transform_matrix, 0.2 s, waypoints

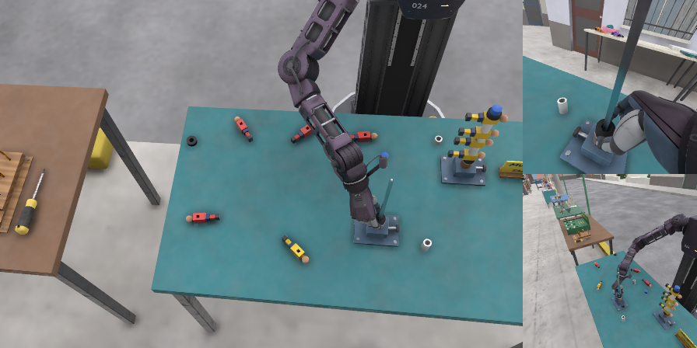R 585 -112 86, 1 47 -88, 100 -3 0, 17, tips 13 18 104, 13 59 105, 5 36 58, -8 35 51, -18 33 46. Base. Camera 1122 -274 1394, -45 -11 -89, -7 99 -8
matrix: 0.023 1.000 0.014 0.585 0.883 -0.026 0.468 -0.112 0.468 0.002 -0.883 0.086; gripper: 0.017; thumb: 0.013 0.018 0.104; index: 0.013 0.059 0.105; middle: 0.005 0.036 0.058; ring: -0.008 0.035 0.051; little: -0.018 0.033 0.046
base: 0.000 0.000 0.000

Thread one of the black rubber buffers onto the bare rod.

matrix: 0.023 1.000 0.014 0.586 0.883 -0.027 0.468 -0.112 0.469 0.002 -0.883 0.087; gripper: 0.019; thumb: 0.013 0.016 0.104; index: 0.013 0.061 0.105
